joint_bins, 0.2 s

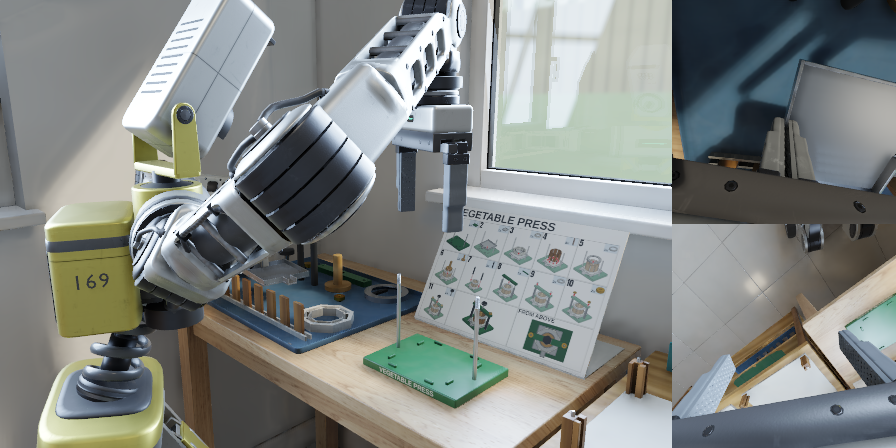R joints 147 61 -108 103 -55 115 -134, 330 -300 404, 0 0 -100, 0 100 0, 110. L joints 90 102 -100 87 -90 81 3, 279 610 88, 0 1 -100, 30 -95 -1, 3. Torso joints 343. Base. Camera 42 -881 535, 28 93 -22, 96 -29 -2

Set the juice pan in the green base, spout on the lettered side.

128 128 128 128 128 128 128 255 129 123 141 150 126 143 136 0 128 128 128 128
